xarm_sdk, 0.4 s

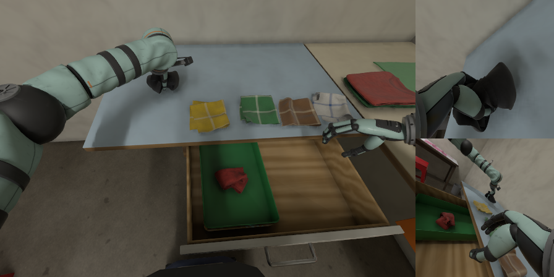R 425 -354 218, 3 31 -95, 63 73 26, 44, tips 12 11 105, 18 67 105, 4 68 105. L 745 101 173, 1 0 -100, -89 -45 -1, 14, tips 13 -26 103, 17 -50 105, 4 -54 104. Base. Head -5 38. Camera 228 -9 566, 57 -7 -82, -8 -100 2
right.set_servo_cartesian([425.3, -354.2, 218.3, 164.5, -9.9, 142.1])
right.set_gripper_position(459)
right.move_thumb(12.5, 11.5, 104.7)
right.move_index(18.2, 67.5, 105.2)
right.move_middle(3.8, 67.8, 105.2)
left.set_servo_cartesian([745.4, 101.2, 172.9, -179.5, 0.0, -63.3])
left.set_gripper_position(146)
left.move_thumb(13.3, -25.7, 103.5)
left.move_index(17.5, -50.4, 104.9)
left.move_middle(3.8, -53.8, 104.4)
base.move(0.0, 0.0, 0.0)
head.move(-5.0, 38.1)

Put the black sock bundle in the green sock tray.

right.set_servo_cartesian([425.2, -354.2, 218.3, 164.5, -9.9, 142.1])
right.set_gripper_position(458)
right.move_thumb(12.6, 11.6, 104.7)
right.move_index(18.2, 67.7, 105.3)
right.move_middle(3.8, 67.9, 105.2)
left.set_servo_cartesian([734.6, 95.9, 196.7, -179.5, 0.1, -63.4])
left.set_gripper_position(0)
left.move_thumb(14.0, -33.7, 101.4)
left.move_index(17.2, -43.9, 102.9)
left.move_middle(3.8, -53.1, 104.1)
base.move(-0.2, 0.0, 0.0)
